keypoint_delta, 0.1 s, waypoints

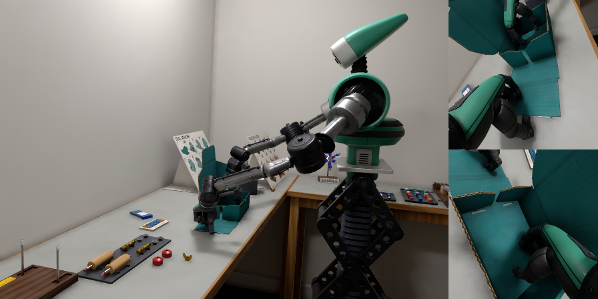R 37 467 1696, 27 96 13, -91 29 -28, 42, tips 15 18 124, 24 74 125, 6 77 126, -10 40 66, -21 39 60. L -27 493 1450, 7 99 9, 22 8 -97, 27, tips 15 -17 107, 16 -74 108, 6 -43 74, -10 -40 67, -22 -39 60. Base. Camera 1292, 1 14 99, 100 -5 0

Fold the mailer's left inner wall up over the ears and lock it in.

R501518501520490508497504501t500500500i503526499m501501501l500501499 L498501507500499516508502487t504495499i500499500m500500501l500500499 B500500500
